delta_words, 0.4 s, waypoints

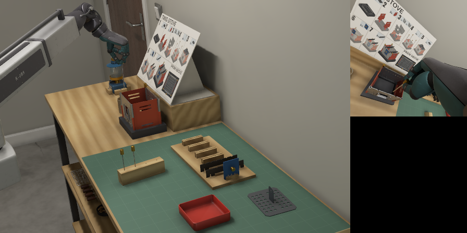R -273 668 2150, 0 100 -1, 99 0 17, 0, tips 16 41 121, 24 62 123, 7 49 121, -8 29 64, -18 31 57. Base. Camera 964, -4 39 92, 100 9 0

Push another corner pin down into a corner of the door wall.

R left 13 down 9 away 61 tipaway 1 ccw 12t500509496i499493498m500497499r500500499l501500501 B500500500
